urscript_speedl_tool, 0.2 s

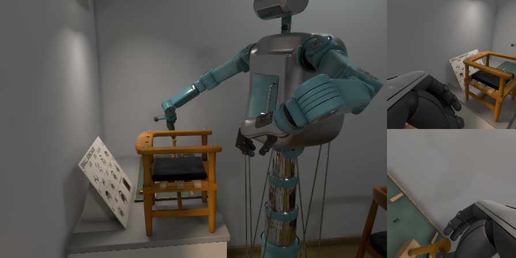R -126 461 1856, 21 98 2, -8 0 100, 31, tips 15 24 124, 24 69 126, 7 70 125. L 147 213 717, 12 80 59, 96 6 -27, 8, tips 15 -35 124, 24 -58 125, 6 -59 125. Base. Camera 1387, 0 22 98, 100 1 0

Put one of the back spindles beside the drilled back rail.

speedl(in_tool([0.003, 0.000, 0.004, 0.00, 0.00, 0.00]), a=5) # right
rq_move(173) # right
set_thumb([0.000, 0.000, 0.000]) # right
set_index([0.000, 0.000, 0.000]) # right
set_middle([0.000, 0.000, 0.000]) # right
speedl(in_tool([0.000, 0.000, 0.000, 0.00, 0.00, 0.00]), a=5) # left
rq_move(233) # left
set_thumb([0.000, 0.000, 0.000]) # left
set_index([0.000, 0.000, 0.000]) # left
set_middle([0.000, 0.000, 0.000]) # left
set_base([0.000, 0.000, 0.00])
